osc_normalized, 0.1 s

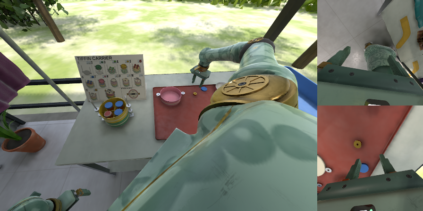R 292 -714 870, 0 1 -100, 99 -15 0, 55. L 343 218 769, 0 0 -100, 0 -100 0, 110. Base. Head -50 52. Camera 109 -58 1386, 40 -47 -78, -76 -65 0

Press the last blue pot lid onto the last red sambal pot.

[0.000, 0.000, 0.000, 0.000, 0.000, 0.000, 0.00, 0.000, 0.000, 0.000, 0.000, 0.000, 0.000, -1.00, 0.000, 0.000, 0.000, 0.000, 0.000]
